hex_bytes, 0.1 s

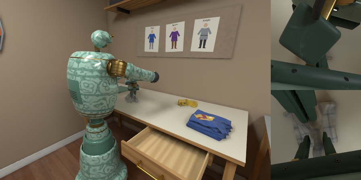R -29 452 1298, -6 98 19, 96 0 29, 30. L -43 409 1353, 16 84 -52, -95 -1 -30, 3. Base. Camera 1320, 0 29 96, 100 1 0

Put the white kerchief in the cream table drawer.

800800800800800800D0F800800800800800800F31800800800
